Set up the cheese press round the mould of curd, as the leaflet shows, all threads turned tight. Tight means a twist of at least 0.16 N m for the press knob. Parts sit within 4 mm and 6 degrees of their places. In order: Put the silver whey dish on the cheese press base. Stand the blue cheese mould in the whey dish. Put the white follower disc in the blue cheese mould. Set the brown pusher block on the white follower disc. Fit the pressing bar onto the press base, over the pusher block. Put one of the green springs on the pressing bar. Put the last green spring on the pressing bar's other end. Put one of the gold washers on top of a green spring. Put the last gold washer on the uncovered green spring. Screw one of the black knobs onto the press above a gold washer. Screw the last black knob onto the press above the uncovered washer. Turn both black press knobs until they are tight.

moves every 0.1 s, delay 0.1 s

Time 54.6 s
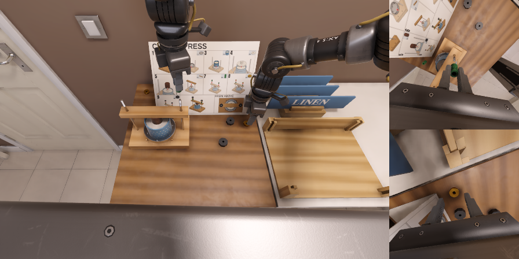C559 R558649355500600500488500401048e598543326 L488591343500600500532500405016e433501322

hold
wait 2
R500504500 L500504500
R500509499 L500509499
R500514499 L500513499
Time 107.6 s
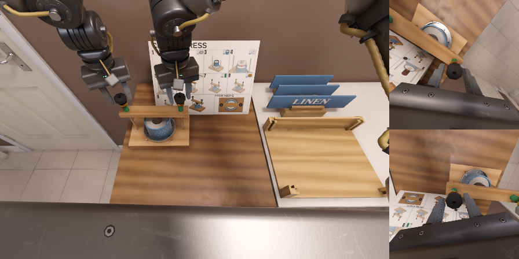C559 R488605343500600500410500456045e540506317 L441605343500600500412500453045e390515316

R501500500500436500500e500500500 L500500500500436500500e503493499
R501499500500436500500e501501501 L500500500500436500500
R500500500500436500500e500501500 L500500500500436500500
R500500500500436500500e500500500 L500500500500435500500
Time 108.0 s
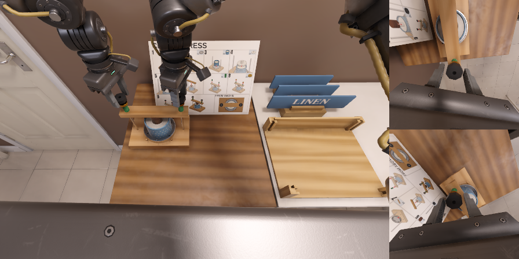C559 R488605343500600500473500404045e540506318 L441605343500600500476500403045e390514316

R500500500500436500500e500501501 L500499500500435500500
R500500500500436500500 L500499500500436500500e501499500
R500500500500436500500e500499499 L501500499500436500500e503494499
R500499500500436500500 L501500499500437500500
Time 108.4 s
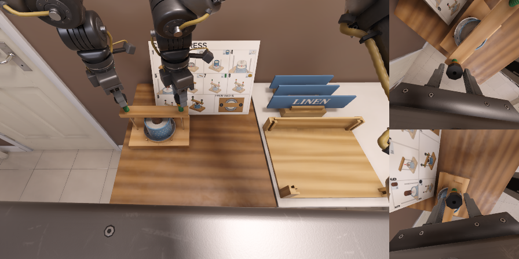C559 R488605343500600500555500417045e539505317 L441605343500600500558500419045e389516316

R500499499500449500500 L500499499500449500500e500499500
R501500500500471500500 L500500500500471500500
hold
R500500500
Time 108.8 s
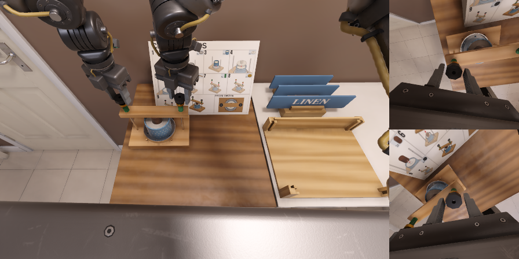C559 R488605343500600500591500459045e538504316 L441605343500600500593500462045e390515316

hold
R500500500500500500480 L500500500500500500480
hold
hold
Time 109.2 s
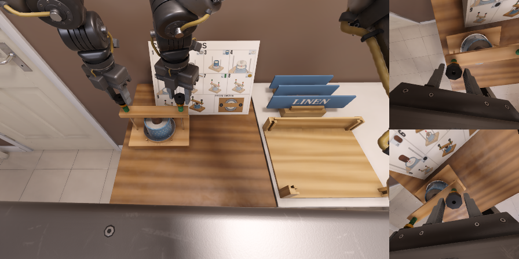C559 R488605343500600500591500460036e538504316 L441606343500600500593500463045e390515316

hold
hold
hold
R500500499500504500500 L500500500500504500500
R500500499500523500500 L500500500500524500500
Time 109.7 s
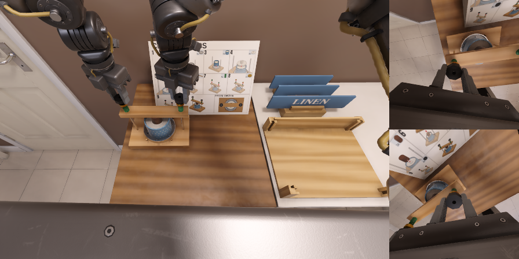C559 R488605343500600500591500459034e538504316 L441606343500600500593500462034e390515316

R500500499500546500500 L500500500500546500500e502494498
R500500499500560500500 L500500500500560500500
R500500499500564500500 L500500500500563500500
R500500500500565500500 L500500500500564500500
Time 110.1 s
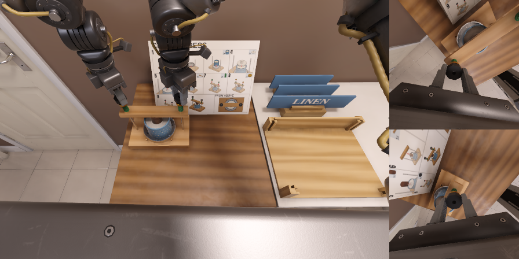C559 R488605343500600500554500416034e540507318 L441605343500600500556500417034e390513316

R500500500500566500500 L500500500500565500500e503494499
R500500500500565500500 L500500500500565500500
R500500500500564500500 L500500500500564501500
R500500500500564500500 L500500500500564501500e504494499
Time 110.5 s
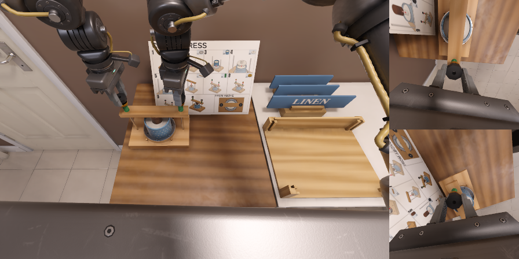C559 R488605343500600500473500404034e543513322 L441605343500600500476500403034e391512315

R500500500500565500500 L500500500500565500500
R500500500500564500500e502506503 L500500500500564501500
R500500500500564500500e500502501 L500500501500564501500
R500500500500564500500e500498499 L500500501500564501500
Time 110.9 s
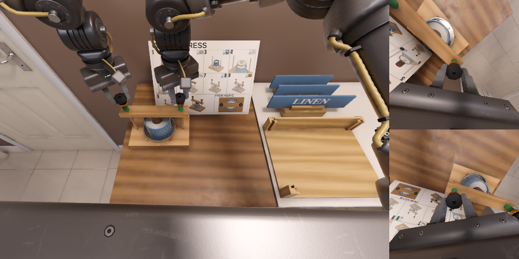C559 R488606343500600500406500467034e544518324 L441606343500600500407500464034e392509315

R500500500500564500500e500498499 L500500501500564501500
R500500500500564500500e500499500 L500500501500564500500e499502500
R500500500500564500500e500497499 L500500501500564500500
R500500500500564500500 L500500501500564500500
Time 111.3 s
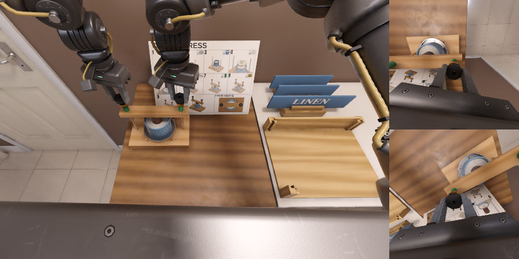C559 R488605343500600500408500539034e544517324 L441605343500600500407500536034e393508315

R500500500500564500500e500500500 L501500501501565501500
R500500500500564501500e501502501 L501500501500564500500e500502501
R500500500500565500500e500498499 L501500501500564500500
R500500500500565500500e500500500 L501500501500564500500e499503501
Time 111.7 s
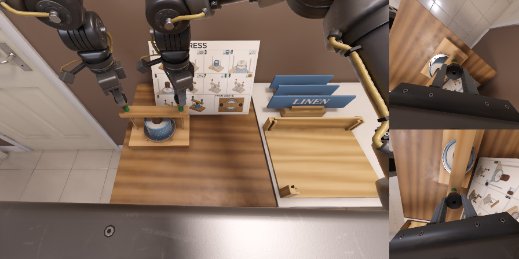C559 R488605343500600500468500595034e544517324 L441606343500600500465500594034e393508315

R500500500500564501500e501500500 L501500500501564500500
R500500500500564501500e501499500 L501500500501564500500
R500500500500564500500e501500500 L501500500500565500500
R500500500500564501500 L501500500500565500500
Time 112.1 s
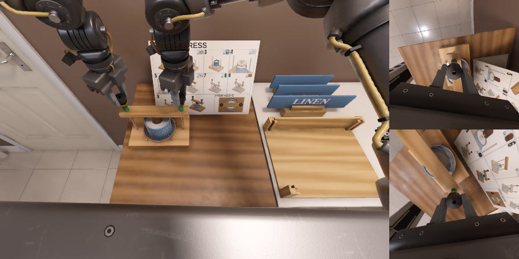C559 R488605343500600500550500587034e544517324 L441606343500600500547500588034e393508315

R500500500500560501500e502504502 L501500500500560500500
R500500500500542500500 L501500500500541500500
L501500500500519500500
hold
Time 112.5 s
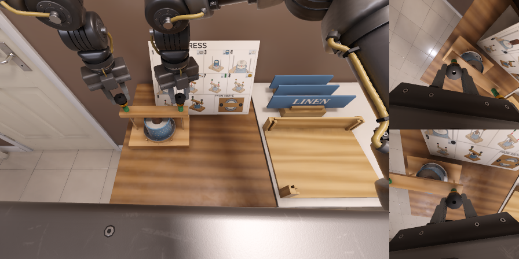C559 R488606343500600500593500537034e544518324 L441606343500600500591500540034e394507314

hold
hold
R500500499500500501511 L501500500500499500511
hold
hold
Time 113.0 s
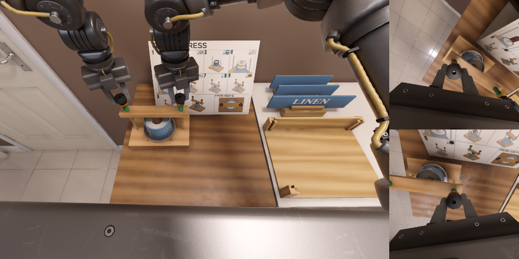C559 R488606343500600500593500536034e544519325 L441606343500600500592500539036e394506314

R501500500
R501500500500487500500 L499500499500488500500
R500500500500465500500e497489495 L499500499501465500500
R500499500500446500500 L500500500501446500500
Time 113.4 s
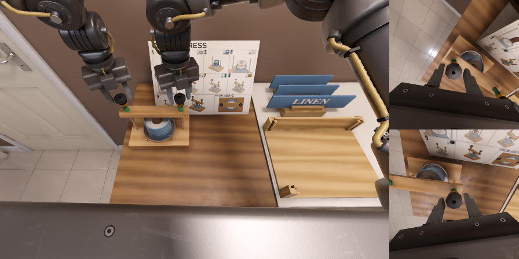C559 R488606343499600500589501545045e544517324 L441606343500600500588500548045e394507314

R500499500501438500500 L500500500500437500500e497504501
R500499500501436500500 L500499500500436499500
R501500500500435500500 L500499500500435500500
R500500500500436500500e492484491 L501500500500436500500
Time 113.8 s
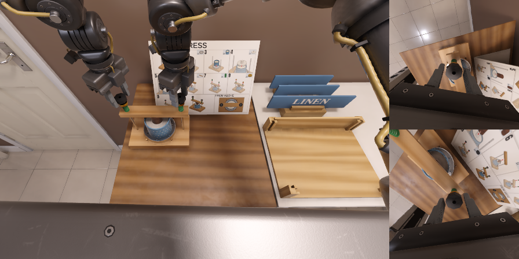C559 R488605343499600500539500592045e543513322 L441606343500600500536500593045e393509315

R500500499500435500500 L500500500500435500500
R500500500501436500500 L500500499500436500500e498504501
R500500500501436500500e496492494 L500500499501435500500
R500500500500436500500 L501500499501436500500
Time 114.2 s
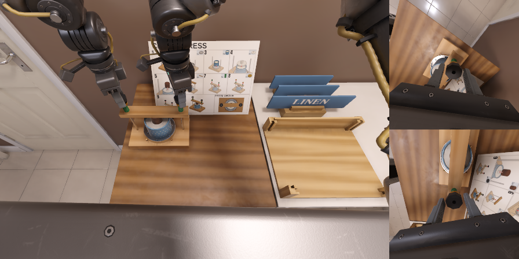C559 R488606343500600500457500590045e540507319 L441606343500600500454500589045e392511315

R501499499500436500500e499498499 L501500500500437500500
R501499500500436500500e501501501 L500500501500436500500
R500500500500436500500e502502502 L500500501500436500500
R500501500500436500500e500501500 L500500500500435500500
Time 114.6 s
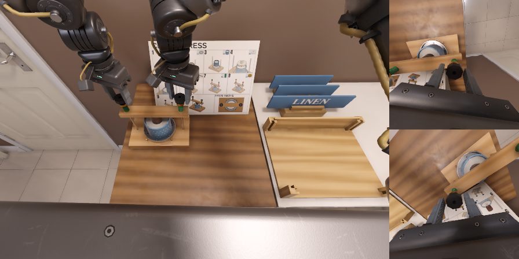C559 R488605343500600500404500528045e540506318 L441606343500600500403500525045e391513316

R500500500500436500500e500500500 L500499499500436500500
R500500499500435500500e500499499 L500500499500435500500
R500499500501436500500e500499499 L501500500501436500500
R500500500501436500500e501500500 L500500500500436500500
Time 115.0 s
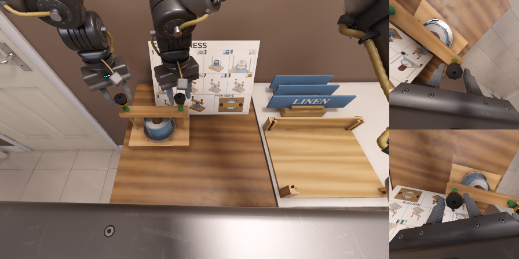C559 R488605343500600500416500446045e539506318 L441605343500600500417500444045e390515316

R500500500500436500500e501500501 L500500500500436500500e501496499
R500500500500436500500e500500500 L500500500500436500500e503492499
R500500500500436500500e501501501 L500500500500436500500
R501500500500436500500e501501501 L501499499500436500500
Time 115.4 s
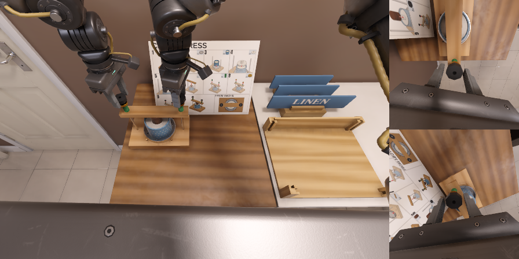C559 R488606343500600500484500401045e539506318 L441606343500600500487500401045e390515316

R501500500500436500500e500499499 L500499499500436500500
R500500500500435500500e500499499 L500500500500435500500
R500500499500436500500 L500500500500436500500e500498499
R500499499500449500500 L501500500500449500500e503493499
